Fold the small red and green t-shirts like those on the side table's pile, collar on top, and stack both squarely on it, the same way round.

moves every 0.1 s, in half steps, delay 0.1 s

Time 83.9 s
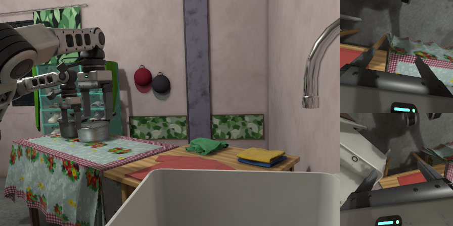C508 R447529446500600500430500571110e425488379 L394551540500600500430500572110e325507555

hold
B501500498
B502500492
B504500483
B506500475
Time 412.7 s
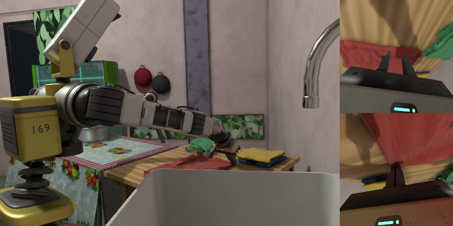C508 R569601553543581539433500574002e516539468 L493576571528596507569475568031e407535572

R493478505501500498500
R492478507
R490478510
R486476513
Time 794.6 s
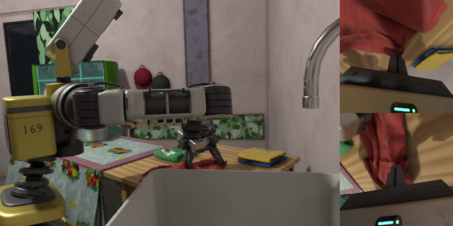C508 R514587511489593534553535423004e527520423 L551595536547588491564473572003e453542542

R487506515505500503500 L495504509502502504500
R486508517505500503500 L492506509502502504500
R486512517505500503500 L491506511
R487514515504500505500 L493508512501502503500
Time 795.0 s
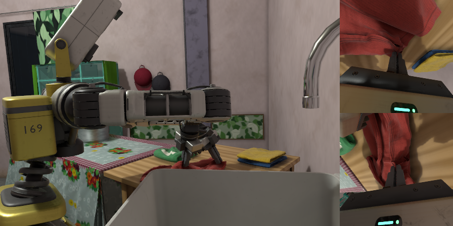C508 R511589515487592537552538424004e527522424 L550596538545589492566474571003e453541542

R487516515502500504500 L494510510501502505500
R487518515503500502500 L494510510
R487520515505500503500 L493512512502500504500
R490518513 L493512512502500504500
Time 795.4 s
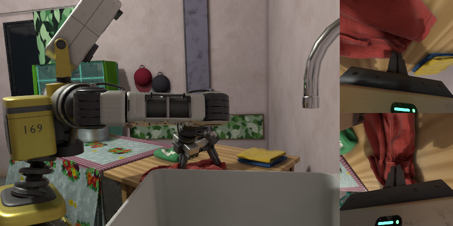C508 R508592518485591539551541425004e527524427 L548598540542590492567475570003e454541541

R495508509
R496502502502500501500 L499502502
R500500500
hold
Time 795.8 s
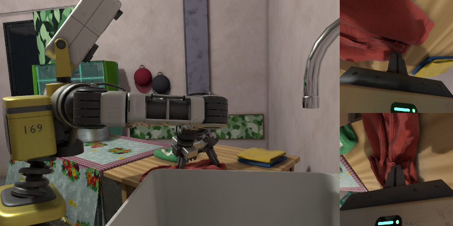C508 R507594520484590541551543426004e526526428 L548599542541591493568476569003e454541541

hold
hold
hold
R500504500500500500506 L500500500500502500510
R500508500500500500516 L500502500500502500516
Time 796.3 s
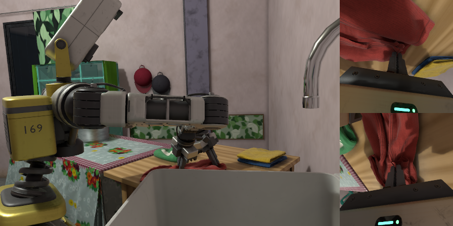C508 R507594520484589542551544426008e526527428 L548599542540591492568476569003e454541541

R500510500 L502502501500500500500
R500506500 L503502502
R499502502 L507502504501500498500
R498502503 L510502506505500496500
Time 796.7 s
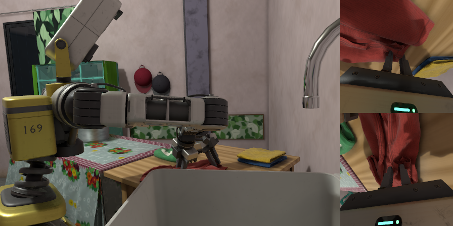C508 R507596520484589542551544426020e526527428 L548600542540591492568476569019e454541540

R498502503 L512502507505500496500
R498498503 L511500509505500496500
R500490500 L506490506
R503478495 L501476503
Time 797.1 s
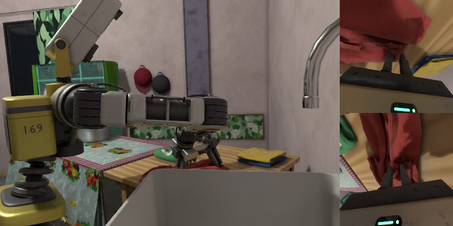C508 R506596521484589542551544426020e526528429 L550600544543590495567471568019e456540538

R504464489 L496462502
R505454487 L496452502
R508454486 L494454503
R509460484498500499503 L494462503500502500500
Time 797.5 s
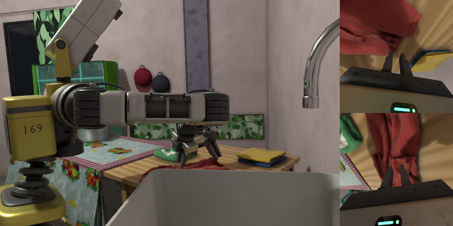C508 R507588518484589542551544426020e527524426 L550591544543590495567471568019e454539542

R509466484496500495500 L494472503505514503500
R512472484494502490500e502468492 L491480504511526504503
R513476482495502488500 L487486502513532505500
R514476480495502488500 L486488504513532505500
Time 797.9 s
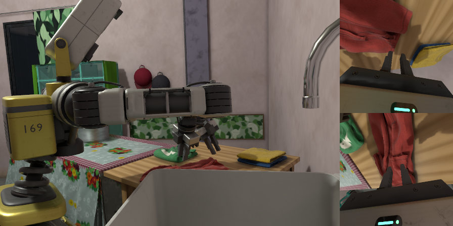C508 R510580515489591539552539424023e527519423 L548585545541591495576469557022e453536545

R516476479493502489500 L485488503513532505500
R516478479493502489504 L482486503513534505500
R515478478494502487500 L477488503512534507500
R515480478495502488500 L476490502512532507503
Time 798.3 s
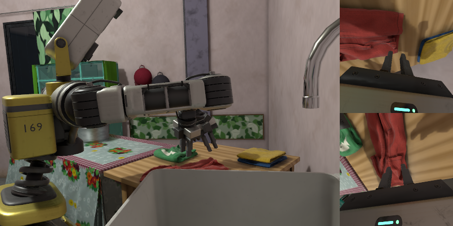C508 R513575510499594535554530421027e527512420 L543582546535593494590468530022e452533548

R516480479495502488500 L474490501513532505500e488490525
R516482479493500489503e498478492 L472490505513532505500e487490527
R515484481493502489500 L469490505513532505500
R513484485495502488500 L468490503513532505500
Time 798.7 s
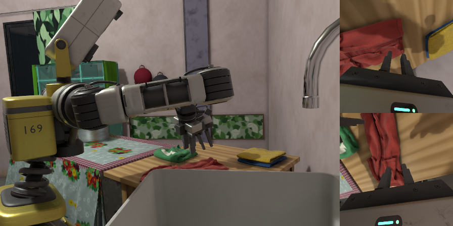C508 R516571506506595531556523420030e527509419 L538581547531595496595470507025e450532552

R511488485495502488500 L466492503513532505500
R510490487494502487504 L464492502512532507503
R507494492494502487500 L461492503512534507500
R503498495494502490500 L459492504513534505500
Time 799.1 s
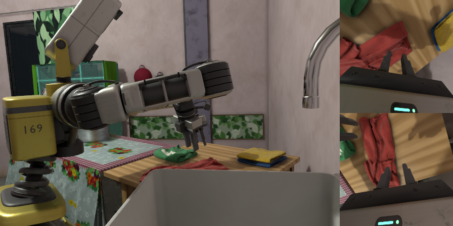C508 R519569503515595527556514418034e526505418 L531579547526597498595474481028e446532557

R501498498497500494500 L456494505513532505500
L454494504515532506500
L452496503514532508500
L451496502512532507503
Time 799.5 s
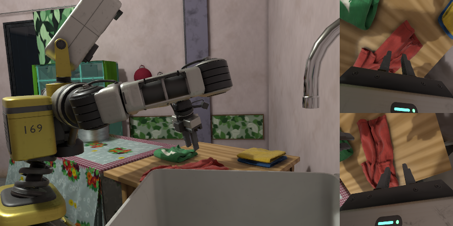C508 R519568502519595525556510418034e526504420 L521577548522597503588481456028e440531563

L450496503512532507500
L448496502513532505500
L445498503513532505500
L442500504512534507500
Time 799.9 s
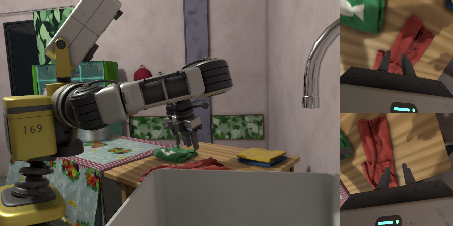C508 R519568502519595525556510418034e526504420 L510576549519598508575490434031e433530569

L442500504512534507500
L445498503510530506503
L466500503507518504500
L487500502
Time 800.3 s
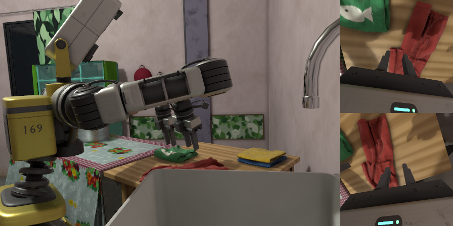C508 R519568502519595525556510418034e526504420 L498576550517598512558499418034e424530574

hold
hold
hold
hold
R503500495 L492508482499500502500e503496499
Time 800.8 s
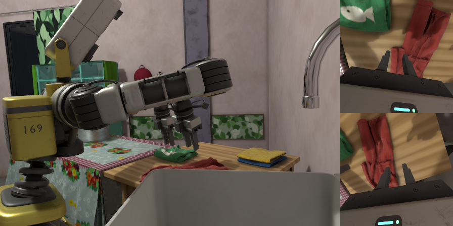C508 R519568502519595525556510418034e526504420 L497576550517598512557500418034e423529574

R505500491 L483516465498500503500
R507500492 L482518459497500505500
R507500492502500501500 L483520462497500505500
R507500492 L483520465495500504500
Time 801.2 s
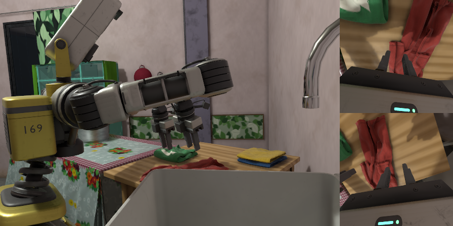C508 R520568501519595525556510418034e526504418 L494579543514598511557501418034e424530574

R505500491 L484520468495500504500
R505500491501500503500 L486522471497500505500
R507502492 L490524478497500505500
R507500492 L494524483495502504500
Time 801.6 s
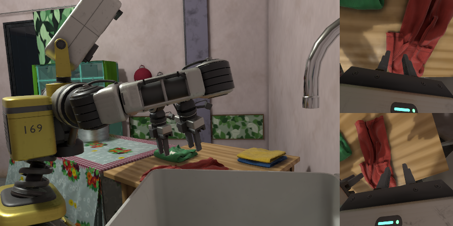C508 R521569499518595526556512418034e526505415 L491584536511599508557501418034e425533573

R507500492 L495524488495502504500
R507500492502500501500 L495526493498500503500
R505500491 L498526496
R505500491502500501500 L499528497
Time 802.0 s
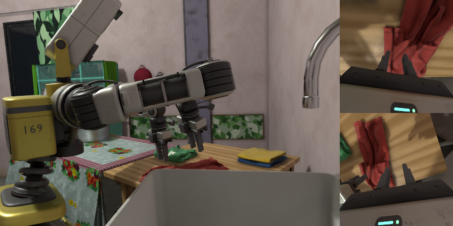C508 R523569497517595527556513418034e526505413 L490589534508599506557500418034e426535572

R507500492 L499528497
R508500491 L499530497
R505500491502500501500 L500530500
R507500492 L500532500
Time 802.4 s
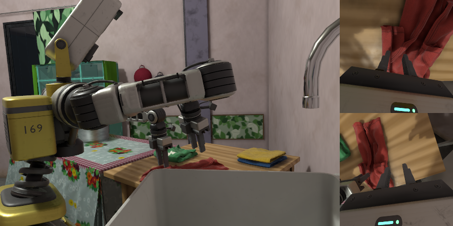C508 R524569495517595527556514418034e526506410 L490596534508599506557500418034e425538571

R507500492 L500532500
L500520500500500500497
L498506499500500500496
hold
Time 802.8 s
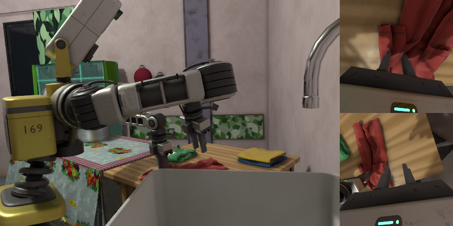C508 R525569494516595528556515418034e526506408 L490601534508599506557500418030e425541570

L500500500500500500503
hold
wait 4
L499500502500500500496
L498500503
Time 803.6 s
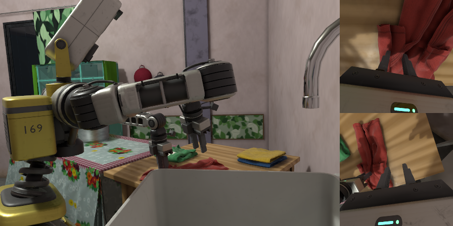C508 R525569494517595528556514418034e526506408 L489601533508599506557500418033e425541570

L497500505500500500490
hold
L498500503500500500496
L498500503
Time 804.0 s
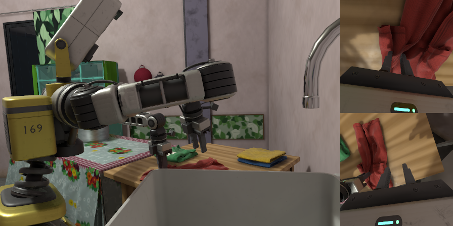C508 R525569494517595528556514418034e526506408 L489601534508599506557500418023e424541571

L496500502500500500496
L495500504
L497500505500500500497
L498500503
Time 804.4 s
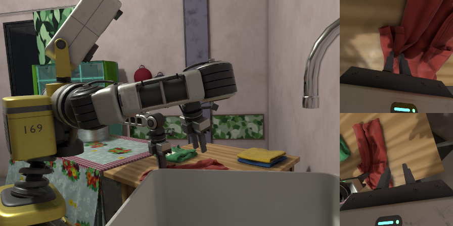C508 R525569494517595528556514418034e526506408 L488601535508599506557500417015e424541571

hold
hold
L500502500500500500494
L500502500500500500494
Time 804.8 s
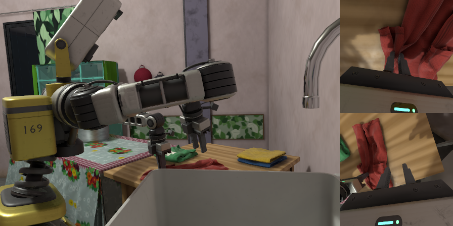C508 R525569494517595528556514418034e526506408 L488601535508599506556500417007e423541571

hold
L500500500
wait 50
L500494500
L501486498
L502484497
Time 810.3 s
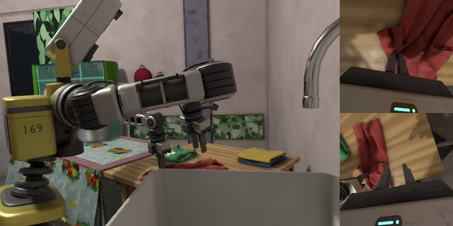C508 R525569494517595528556514418034e526506408 L488600535508599506556500417007e423541571

L503486495
L503486495
L506488494
L506490494497500498500
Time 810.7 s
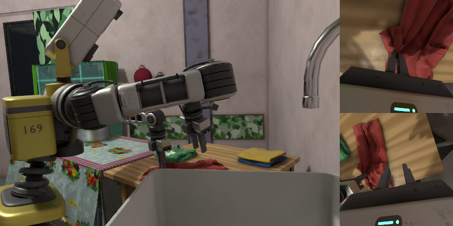C508 R525569494517595528556514418034e526506408 L489597534508599506557500418007e424540571

L505492491493500496500
L506494490493500496500
L510494487493500496500
L511496485491500495500
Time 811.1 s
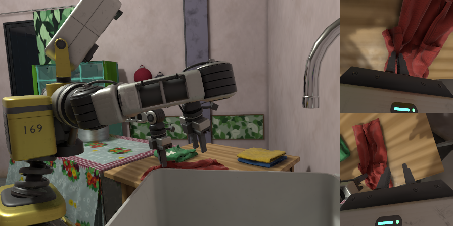C508 R525569494517595528556514418034e526506408 L490595532511599502556495418007e424539572

L508498486492500493500
L504498493
hold
hold
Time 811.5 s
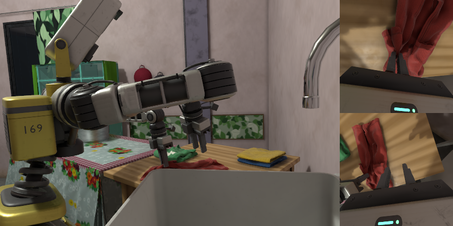C508 R525569494517595528556514418034e526506408 L492594530514599498556490418007e424540571

hold
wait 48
L503500495498508499500
L508500491498516499500
L509500489497520498500
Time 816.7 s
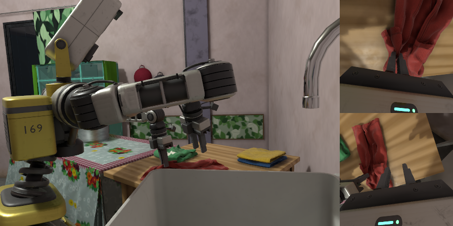C508 R525569494517595528556514418034e526506408 L492595530514599497553489416007e424540571

L506500490497520498500
L505500491496520500500
L504500493497520498500
L505500496497520498500
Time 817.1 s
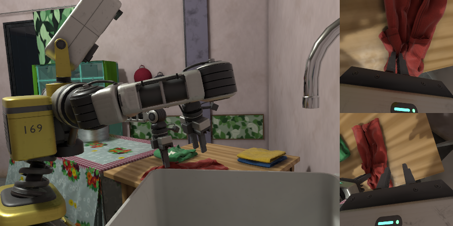C508 R525569494517595528556514418034e526506408 L493595528514599492540487409007e425540571

L501502498498518499500
L501504498498512499500
L500506500
L500512500
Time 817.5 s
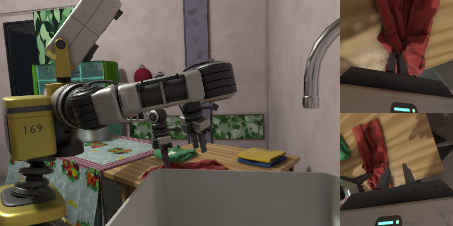C508 R525569494517595528556514418034e526506408 L494595527514598489529485406006e424540571

L500514500
L500510500
hold
hold
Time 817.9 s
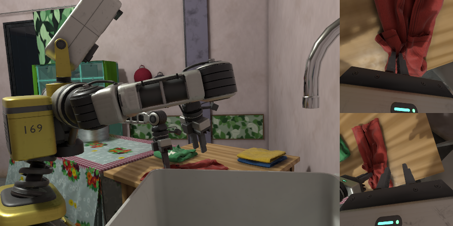C508 R525569494517595528556514418034e526506408 L494597527514598489529485406006e424542571

hold
L496502507503494502500
L490502513505490503500
L489502515506488501500
L489502515506486501500
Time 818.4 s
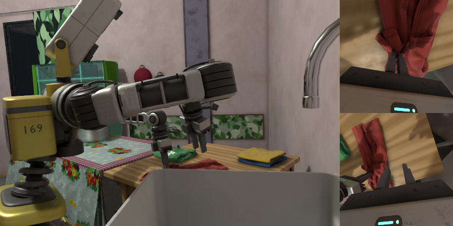C508 R525569494517595528556514418034e526506408 L492598529513599492534488407006e423541571

L491502511505486503500
L495502509507488504500
L496500507507488504500
L497500505506488501506
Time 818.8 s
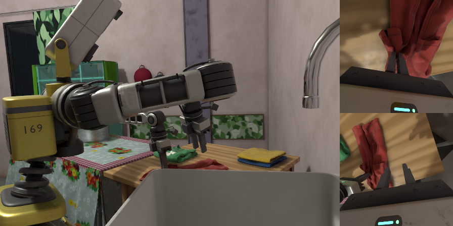C508 R525569494517595528556514418034e526506408 L491598531512599497543492410006e423541571

L499500502504492500500
hold
hold
hold
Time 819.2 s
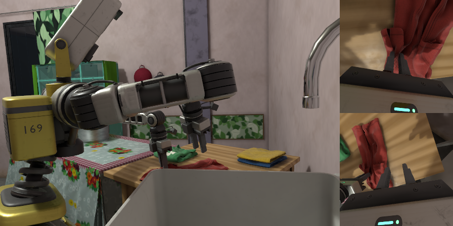C508 R525569494517595528556514418034e526506408 L491598532511599501548495412013e424541571

hold
hold
hold
hold
hold
hold
hold
hold
hold
hold
hold
hold
hold
hold
hold
hold
hold
hold
hold
hold
hold
hold
hold
hold
hold
hold
hold
hold
hold
hold
hold
hold
hold
hold
hold
hold
hold
hold
hold
hold
hold
hold
hold
hold
hold
L500500500500500500512
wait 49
L500498500
L499490502
